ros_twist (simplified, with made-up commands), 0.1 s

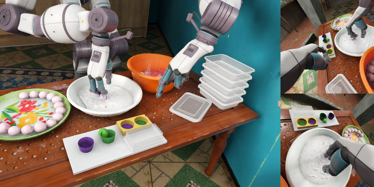R 571 -142 53, -25 31 -92, 55 -73 -40, 30, tips 21 33 153, 33 83 155, 9 83 155. L 796 38 138, -14 18 -97, -23 95 21, 0, tips 44 -96 117, 41 -136 149, 7 -50 81. Camera 1280 -424 504, -71 46 -53, 49 87 9

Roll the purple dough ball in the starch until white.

right_twist: {linear: {x: 0.039, y: -0.054, z: -0.002}, angular: {x: -0.16, y: -0.09, z: 0.00}}
right_gripper: {position: 0.030}
right_thumb: {thumb_x: 0.000, thumb_y: 0.000, thumb_z: 0.000}
right_index: {index_x: 0.010, index_y: -0.001, index_z: 0.000}
right_middle: {middle_x: 0.000, middle_y: 0.000, middle_z: 0.000}
left_twist: {linear: {x: 0.000, y: 0.000, z: 0.000}, angular: {x: 0.00, y: 0.00, z: 0.00}}
left_gripper: {position: 0.000}
left_thumb: {thumb_x: 0.000, thumb_y: 0.000, thumb_z: 0.000}
left_index: {index_x: 0.000, index_y: 0.000, index_z: 0.000}
left_middle: {middle_x: 0.000, middle_y: 0.000, middle_z: 0.000}
